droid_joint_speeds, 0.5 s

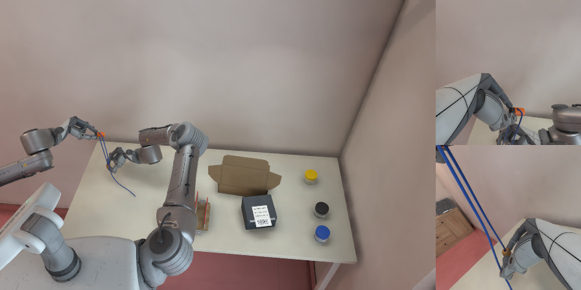R joints 90 35 -117 69 -139 -21 -51, 699 16 844, -25 77 -58, 96 27 -6, 5, tips 17 35 122, 19 65 124, 7 47 72, -11 45 64. L joints 63 54 -61 115 38 -43 106, 700 31 1056, 10 -75 -66, -99 -4 -10, 5, tips 16 -34 134, 17 -63 136, 7 -48 72, -11 -45 64. Torso joints 684. Base. Camera -338 -274 2061, 67 -12 -74, -16 -99 2

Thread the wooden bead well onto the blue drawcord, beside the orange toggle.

[0.14, 0.08, -0.01, 0.14, 0.03, 0.05, 0.01, 1.00, 0.000, 0.000, 0.000, 0.000, 0.000, 0.000, 0.000, 0.000, 0.000, 0.000, 0.000, 0.000, 0.00, 0.00, 0.00, 0.00, 0.00, 0.00, 0.00, 1.00, 0.000, 0.000, 0.000, 0.000, 0.000, 0.000, 0.000, 0.000, 0.000, 0.000, 0.000, 0.000, 0.000, 0.000, 0.000, 0.000]
